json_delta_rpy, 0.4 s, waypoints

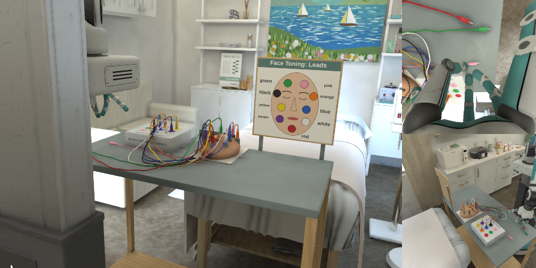R 487 306 146, 6 -9 -99, 89 45 1, 15, tips 0 -16 146, 113 -37 129, 9 12 147, -9 12 146, -112 -36 129. Base. Camera -589 -612 430, 88 40 -25, 41 -91 3

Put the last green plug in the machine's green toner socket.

{"arm": {"position": {"x": -31.2, "y": 7.4, "z": -21.2}, "rotation": {"roll": 4.0, "pitch": 2.5, "yaw": -16.2}, "grip": 0.13, "thumb": {"thumb_x": 0.0, "thumb_y": -3.0, "thumb_z": 0.3}, "index": {"index_x": -0.4, "index_y": 0.4, "index_z": 0.1}, "middle": {"middle_x": 2.0, "middle_y": 3.3, "middle_z": -0.2}, "ring": {"ring_x": -2.1, "ring_y": 3.5, "ring_z": 0.0}, "little": {"little_x": -0.3, "little_y": 0.1, "little_z": -0.5}}, "base": {"forward": -0.1, "left": 0.1, "turn_left": 0.0}}
